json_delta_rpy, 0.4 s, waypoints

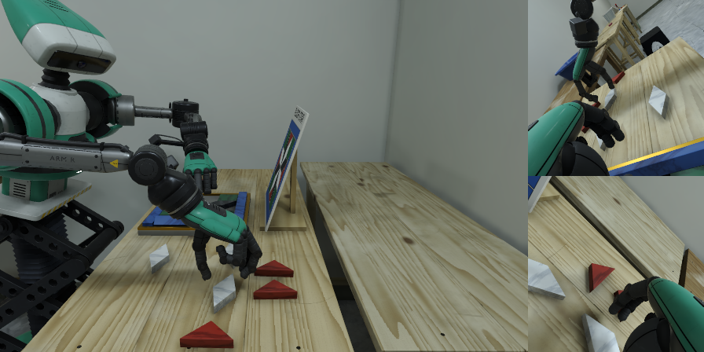R 584 -419 845, 1 0 -100, 98 20 1, 47, tips 15 16 125, 24 78 125, 7 78 125, -10 40 66, -22 40 59. L 483 -175 869, 7 -28 -96, -25 92 -29, 39, tips 15 -20 125, 24 -74 125, 6 -74 125, -10 -40 66, -21 -39 60. Base. Camera 652 -926 1155, -1 96 -27, 100 1 0

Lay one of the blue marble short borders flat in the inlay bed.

{"right": {"grip": 0.50, "thumb": {"thumb_x": 0.1, "thumb_y": -0.2, "thumb_z": 0.0}, "index": {"index_x": 0.0, "index_y": -0.2, "index_z": 0.0}, "middle": {"middle_x": 0.0, "middle_y": -0.3, "middle_z": 0.0}, "ring": {"ring_x": 0.0, "ring_y": -0.6, "ring_z": -0.1}, "little": {"little_x": 0.0, "little_y": 0.1, "little_z": 0.0}}, "left": {"position": {"x": 0.4, "y": -7.6, "z": -23.6}, "rotation": {"roll": 0.1, "pitch": -0.4, "yaw": 0.0}, "thumb": {"thumb_x": 0.1, "thumb_y": 0.2, "thumb_z": 0.0}, "index": {"index_x": 0.0, "index_y": -0.1, "index_z": 0.0}, "middle": {"middle_x": 0.0, "middle_y": -0.1, "middle_z": 0.0}, "ring": {"ring_x": -0.2, "ring_y": 0.1, "ring_z": 0.1}, "little": {"little_x": 0.6, "little_y": 0.1, "little_z": -0.3}}}
